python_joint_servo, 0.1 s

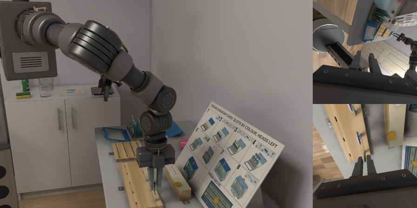R joints 85 83 -124 96 -52 -5 26, 323 -606 84, 0 0 -100, 97 -24 0, 13. L joints 77 45 -116 90 -29 42 -44, 444 191 140, -30 -77 -56, 4 -60 80, 24. Torso joints 874. Base. Camera -68 -1323 602, 46 84 -30, 88 -48 1
right.servo_j([1.484, 1.441, -2.158, 1.684, -0.902, -0.082, 0.455])
right.gripper.move(0.013)
left.servo_j([1.349, 0.785, -2.028, 1.570, -0.505, 0.730, -0.769])
left.gripper.move(0.024)
torso.move(0.874)
base.move(0.000, 0.000, 0.000)

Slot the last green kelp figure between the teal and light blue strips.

right.servo_j([1.484, 1.442, -2.158, 1.684, -0.902, -0.082, 0.455])
right.gripper.move(0.000)
